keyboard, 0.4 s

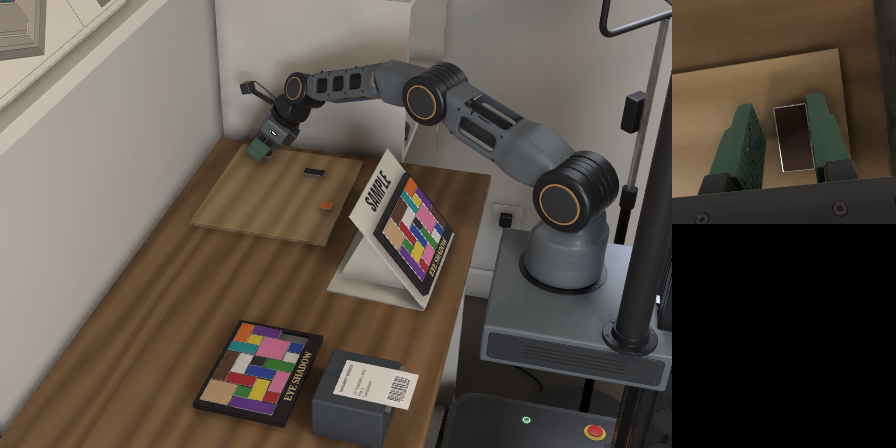R -164 1080 1854, -57 81 14, 24 0 97, 32. Base. Camera 1111, 0 57 82, 100 -1 0

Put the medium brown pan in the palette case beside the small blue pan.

> x32
